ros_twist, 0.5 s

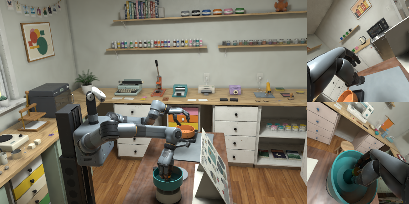R 550 -292 137, 1 0 -100, -44 -90 0, 26, tips 16 23 124, 25 67 125, 6 64 125, -14 43 56. L 618 184 244, 44 10 -89, -87 -20 -45, 44, tips 16 -17 123, 26 -77 125, 6 -77 125, -15 -77 121. Base. Camera 689 -1487 943, -15 94 -31, 99 15 -5

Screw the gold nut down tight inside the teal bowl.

right_twist: {linear: {x: 0.003, y: 0.000, z: -0.001}, angular: {x: 0.00, y: 0.00, z: 1.92}}
right_gripper: {position: 0.038}
right_thumb: {thumb_x: 0.000, thumb_y: -0.012, thumb_z: 0.000}
right_index: {index_x: 0.001, index_y: 0.008, index_z: 0.000}
right_middle: {middle_x: 0.000, middle_y: 0.016, middle_z: 0.000}
right_ring: {ring_x: 0.000, ring_y: -0.005, ring_z: 0.018}
left_twist: {linear: {x: 0.000, y: 0.000, z: 0.000}, angular: {x: 0.00, y: 0.00, z: 0.00}}
left_gripper: {position: 0.044}
left_thumb: {thumb_x: 0.000, thumb_y: 0.000, thumb_z: 0.000}
left_index: {index_x: 0.000, index_y: 0.000, index_z: 0.000}
left_middle: {middle_x: 0.000, middle_y: 0.000, middle_z: 0.000}
left_ring: {ring_x: 0.000, ring_y: 0.000, ring_z: 0.000}
cmd_vel: {linear: {x: 0.000, y: 0.000}, angular: {z: -0.002}}
